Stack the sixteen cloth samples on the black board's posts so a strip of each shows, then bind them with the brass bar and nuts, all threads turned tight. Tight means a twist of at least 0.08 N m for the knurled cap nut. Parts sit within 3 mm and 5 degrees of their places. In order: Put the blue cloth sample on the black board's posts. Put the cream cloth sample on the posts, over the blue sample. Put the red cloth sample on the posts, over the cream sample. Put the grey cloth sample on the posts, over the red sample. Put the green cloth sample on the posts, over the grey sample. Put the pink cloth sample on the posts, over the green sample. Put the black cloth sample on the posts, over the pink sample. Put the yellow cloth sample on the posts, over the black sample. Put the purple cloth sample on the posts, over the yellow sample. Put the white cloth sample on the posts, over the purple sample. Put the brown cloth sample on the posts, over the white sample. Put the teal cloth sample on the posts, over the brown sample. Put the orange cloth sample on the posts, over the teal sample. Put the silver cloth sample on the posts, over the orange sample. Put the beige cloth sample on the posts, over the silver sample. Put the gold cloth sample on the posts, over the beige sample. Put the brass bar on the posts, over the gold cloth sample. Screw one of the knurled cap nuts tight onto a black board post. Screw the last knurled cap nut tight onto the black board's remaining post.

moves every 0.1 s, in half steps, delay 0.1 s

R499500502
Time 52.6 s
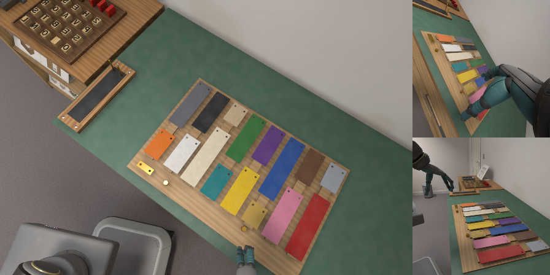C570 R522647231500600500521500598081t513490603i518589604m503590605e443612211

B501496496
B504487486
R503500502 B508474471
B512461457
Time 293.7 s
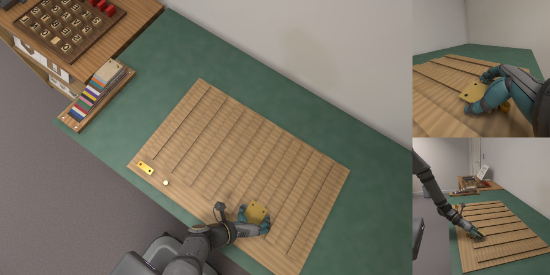C570 R546707266540569561588490453066t513500605i518578605m504579605e486610218

hold
R501500498
hold
Rt500502500i500497500m500497500
Rt500508500i500492500m500492500
Rt500512500i500488500m500488500
Rt500511500i500488500m500488500
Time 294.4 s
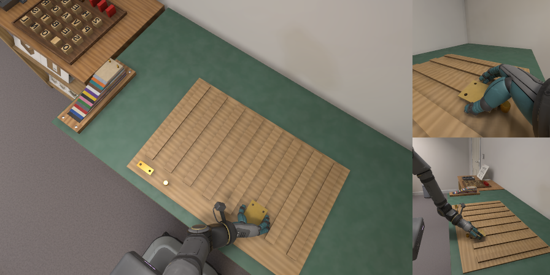C570 R546708266540569561588490453061t513502605i518575605m504575605e487610218

Rt499500500i500501500m500500499
Rt500504500i500502500m500499499
R502496501t500507500i500501500m500498499
R502480501
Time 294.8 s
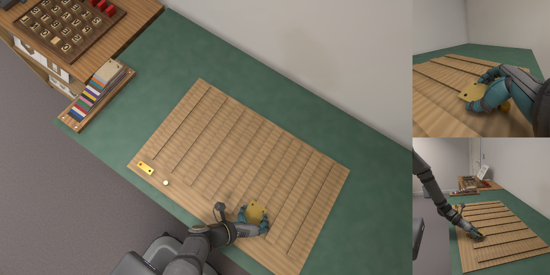C570 R546708266540569561588490453053t513505605i518569606m503573605e486610218

R498458503t500507500i500497500m500495500
R482434514497500501500i500497500m500493500
R462422531
R437430553496500502500t499507499
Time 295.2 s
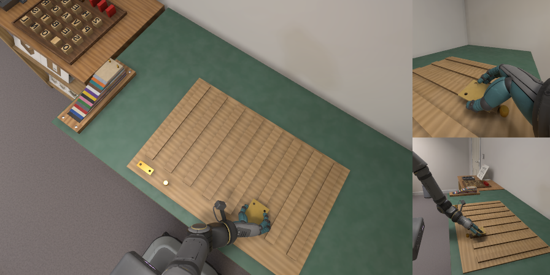C570 R544700267540569560588490453050t513508605i518565606m503573606e482606210

R420448568
R408468580496502502500
R404480582
R403488584496500502500
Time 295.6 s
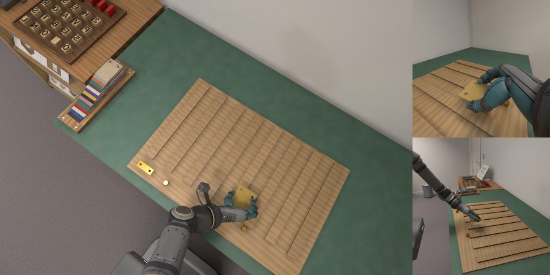C570 R533691277540570559588490453049t513508604i518565606m503573606e478605209

R403490581496500502500
R403490581496500502500
R403488581
R404488582496500502500
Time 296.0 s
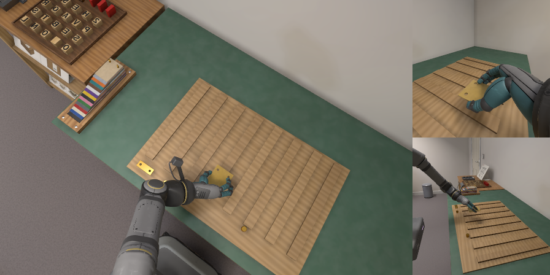C570 R515689291539572557588489453049t513508604i518565606m503573606e476608217

R404488582
R404488582496500502500
R404490582
R404490582499500502500
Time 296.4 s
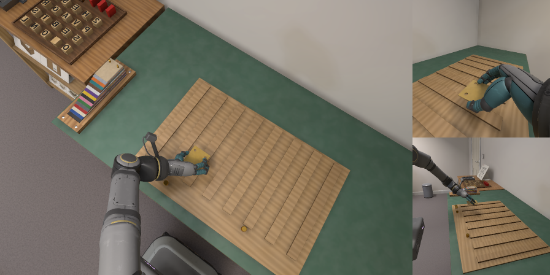C570 R498687306539574555587489453049t513508604i518565606m503573606e473614227

R405490580499500502500
R416494570499500502500
R432500557499500502500
R459502536
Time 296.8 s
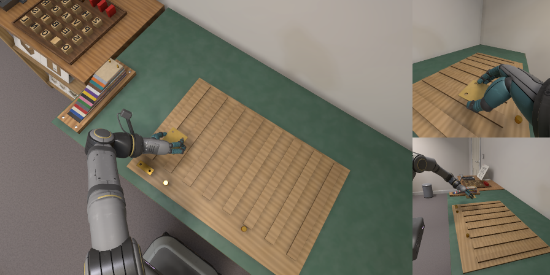C570 R481686320538575553587489452049t513508604i518565606m503573606e467625239

hold
hold
hold
hold
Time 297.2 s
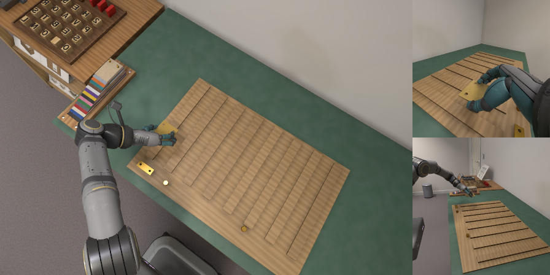C570 R476686325538575554587490452049t513508604i518565606m503573606e464630242

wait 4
B501503500
B504511500
B508523500
B512535499
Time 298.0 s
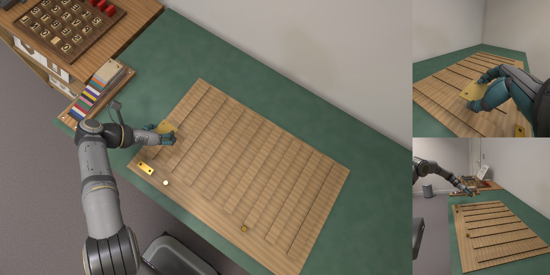C570 R474686327538575554587490453049t513508604i518565606m503573606e461630246

Rt498507500m501492499 B515546499
B518554499
B520560499
B522563499
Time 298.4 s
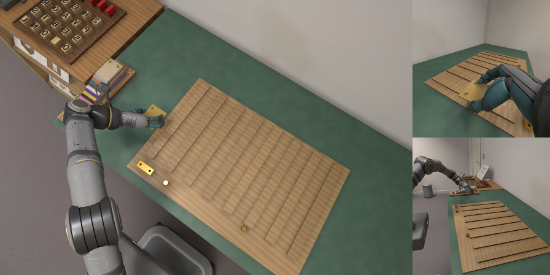C570 R464686341538575554587490452049t512507604i518565606m503573606e452630259

B522563499
R503498499 B521561499
B519556499
Rt501507500m500493499 B516549499
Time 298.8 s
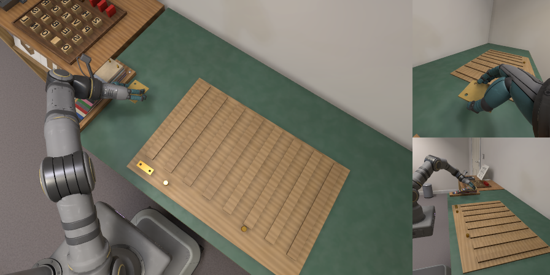C570 R449686364538575553587490452050t511507604i518565606m504573606e436630281

B513539499
B509528499
B505515500
hold
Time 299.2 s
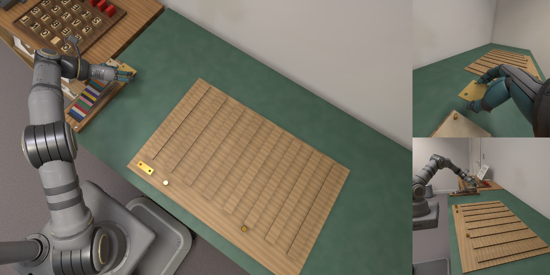C570 R439686378539575553587490452049t512507604i518565606m503573606e426629295

hold
hold
hold
hold
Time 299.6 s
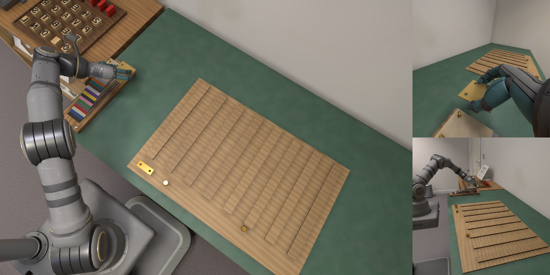C570 R438686379538575553587490452049t512507604i518565606m503573606e425630296

hold
R481500512501500498500
R458502526504500498500
R439504537
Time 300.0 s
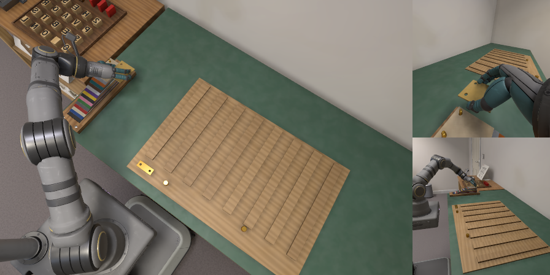C570 R436686380539575554587489452049t512507604i518565606m503573606e425630297

R438506539505500496500
R450508530
R467508519504500498500
R485510509
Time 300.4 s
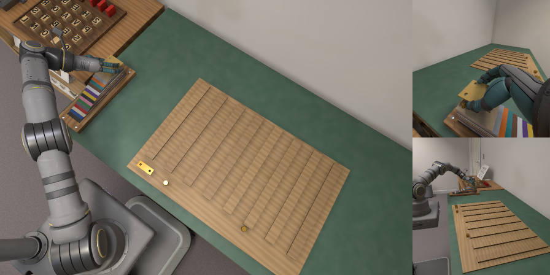C570 R426687386540573555587489451049t512507604i518565606m503573606e417642302

R495512504
hold
hold
hold
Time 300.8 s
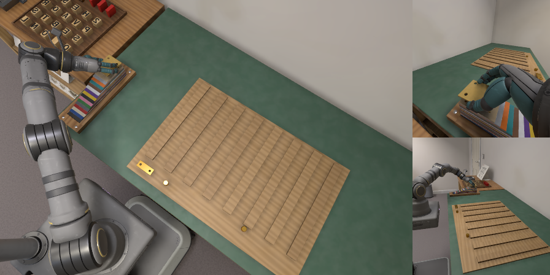C570 R425689387541573555587489451049t512507604i518565606m503573606e415646303

hold
R503504499
R503508499
R503512499
R501510498
R503508499
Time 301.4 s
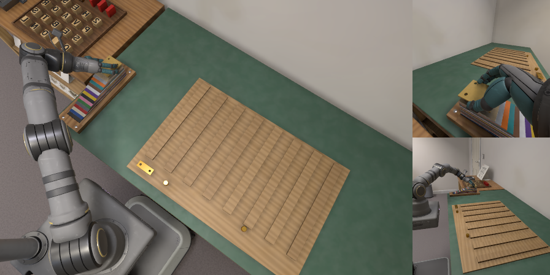C570 R425691387540573556587489451049t512507604i518565606m503573606e415646303

R502504501
R502502501
R500502500
hold
